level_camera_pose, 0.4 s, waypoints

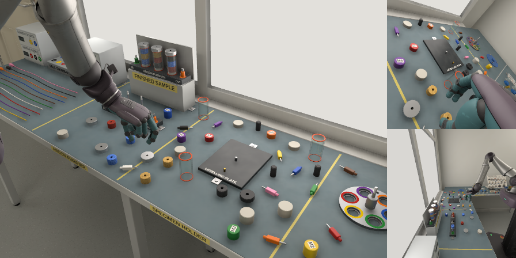R -170 549 800, 0 100 1, 99 0 -16, 38, tips 15 20 124, 24 73 126, 6 73 125, -10 40 66, -21 39 59. Base. Camera 665, -2 55 84, 100 4 0
R457637450500600501599500484038t500500500i500500500m500500500r500500500l500500500 B500500500

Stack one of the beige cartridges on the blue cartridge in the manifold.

R459654437500600500596500473037m500501500r500500499l501500499
